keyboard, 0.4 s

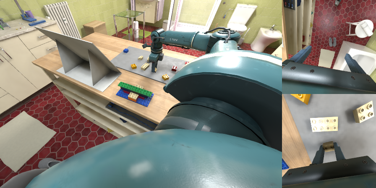R 89 437 600, 0 100 0, 41 0 91, 31. L -592 144 134, 0 100 0, -46 0 -89, 110. Base. Head -48 49. Camera 462, 0 76 65, 100 0 0

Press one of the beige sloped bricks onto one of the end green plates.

R> a1 r18 s1 x31
